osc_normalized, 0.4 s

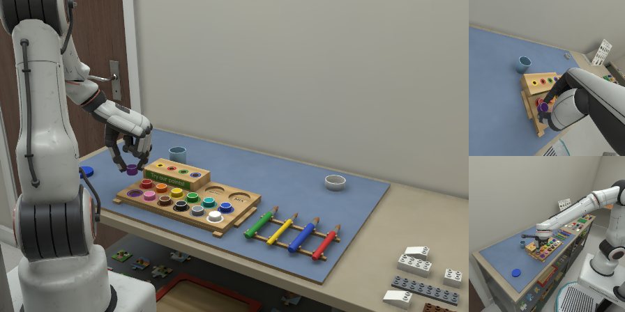R 526 177 95, 0 1 -100, 59 -81 -1, 12, tips 22 42 176, 22 88 178, 10 64 89, -15 60 80, -31 59 72. Base. Camera -509 -580 677, 84 37 -41, 41 -91 1

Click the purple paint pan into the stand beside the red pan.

[-0.169, -0.137, -0.136, 0.000, 0.000, 0.000, 1.00, 0.000, 0.000, 0.000, 0.000, 0.000, 0.000, 0.000, 0.000, 0.000, 0.000, 0.000, 0.000, 0.000, 0.000, 0.000, 0.000, 0.000, 0.000]
